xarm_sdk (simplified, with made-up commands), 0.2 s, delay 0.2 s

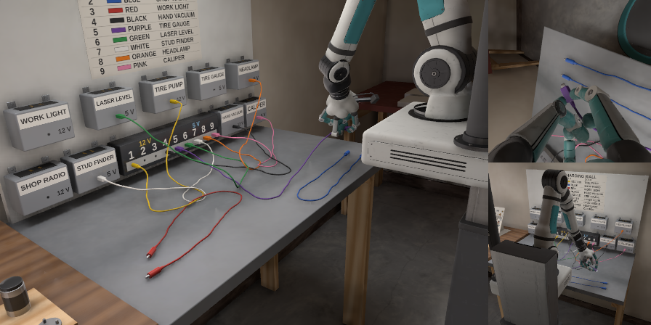R 383 -174 129, 7 -53 -85, 59 71 -39, 39, tips 0 28 99, 11 -2 145, 16 22 109, -16 22 108, -14 -2 147. Base. Camera -191 1038 526, 60 -71 -36, -78 -63 -5
arm.set_servo_cartesian([383.3, -173.6, 129.3, -155.2, 20.9, 149.6])
arm.set_gripper_position(209)
arm.move_thumb(0.0, 28.3, 99.5)
arm.move_index(11.4, -1.9, 145.4)
arm.move_middle(16.0, 21.7, 108.6)
arm.move_ring(-16.1, 21.7, 108.3)
arm.move_little(-13.7, -1.8, 146.8)
base.move(0.0, 0.0, 0.0)

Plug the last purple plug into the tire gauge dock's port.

arm.set_servo_cartesian([383.5, -173.8, 133.8, -156.3, 22.2, 147.5])
arm.move_thumb(0.0, 28.2, 100.2)
arm.move_index(1.3, -1.4, 139.8)
arm.move_middle(16.0, 21.8, 108.7)
arm.move_ring(-16.1, 21.8, 108.3)
arm.move_little(-2.1, 0.1, 140.5)
base.move(0.1, 0.0, 0.0)
